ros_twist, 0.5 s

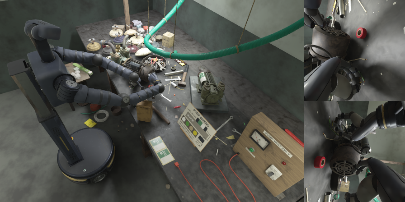R 740 -104 882, 74 49 -46, -43 87 25, 56, tips 15 11 124, 24 82 126, 7 82 125, -10 41 66, -22 39 60. L 572 -8 807, -31 44 -84, -93 -33 17, 16, tips 13 -31 124, 24 -60 125, 5 -65 126, -10 -43 56, -22 -42 51. Base. Camera 33 -1117 1932, 37 57 -73, 83 -55 0

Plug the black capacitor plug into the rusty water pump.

right_twist: {linear: {x: 0.000, y: 0.000, z: 0.000}, angular: {x: 0.00, y: 0.00, z: 0.00}}
right_gripper: {position: 0.057}
right_thumb: {thumb_x: 0.000, thumb_y: 0.000, thumb_z: 0.000}
right_index: {index_x: 0.000, index_y: 0.000, index_z: 0.000}
right_middle: {middle_x: 0.000, middle_y: 0.000, middle_z: 0.000}
right_ring: {ring_x: 0.000, ring_y: 0.000, ring_z: 0.000}
right_little: {little_x: 0.000, little_y: 0.000, little_z: 0.000}
left_twist: {linear: {x: 0.027, y: 0.021, z: 0.022}, angular: {x: 0.47, y: -0.04, z: -0.54}}
left_gripper: {position: 0.001}
left_thumb: {thumb_x: 0.002, thumb_y: 0.000, thumb_z: 0.001}
left_index: {index_x: -0.001, index_y: 0.002, index_z: 0.001}
left_middle: {middle_x: 0.000, middle_y: 0.000, middle_z: 0.000}
left_ring: {ring_x: 0.000, ring_y: 0.000, ring_z: 0.000}
left_little: {little_x: 0.000, little_y: 0.000, little_z: 0.000}
cmd_vel: {linear: {x: 0.000, y: 0.000}, angular: {z: 0.000}}
